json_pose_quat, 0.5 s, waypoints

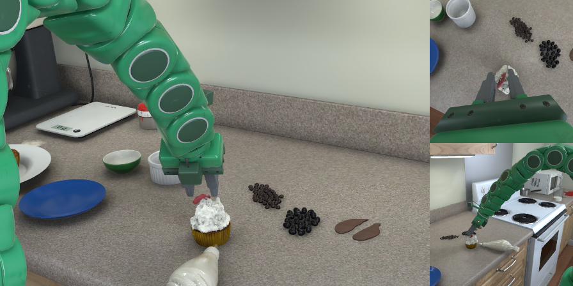R 661 179 1017, 49 27 -83, 48 -88 0, 30. Camera -178 -523 1517, 73 58 -36, 60 -80 -8
{"arm": {"position": [0.661, 0.179, 1.017], "rotation": [0.074, -0.927, -0.236, -0.282], "gripper": 0.030}}

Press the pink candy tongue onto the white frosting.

{"arm": {"position": [0.661, 0.178, 1.027], "rotation": [0.040, -0.956, -0.243, -0.159], "gripper": 0.000}}
